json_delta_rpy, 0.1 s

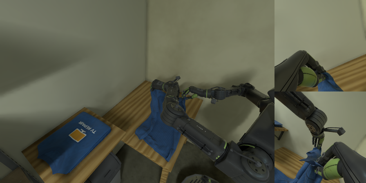R 494 -57 1125, 52 37 -77, 74 25 62, 1, tips 14 37 125, 21 52 126, 4 54 126, -12 47 122, -28 49 109. L 716 16 1123, 50 -19 -85, -85 -29 -44, 0, tips 14 -40 125, 22 -52 126, 5 -50 125, -13 -47 121, -28 -49 109. Base. Camera 107 646 1745, 64 -47 -60, -61 -79 -2

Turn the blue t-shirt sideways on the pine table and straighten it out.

{"right": {"position": {"x": -3.5, "y": 11.3, "z": -0.7}, "rotation": {"roll": 0.1, "pitch": 0.2, "yaw": 0.6}, "grip": 0.00}, "left": {"position": {"x": -5.0, "y": 14.0, "z": 0.6}, "rotation": {"roll": 0.1, "pitch": 0.0, "yaw": 1.1}}, "base": {"forward": 4.4, "left": -3.3, "turn_left": -0.8}}
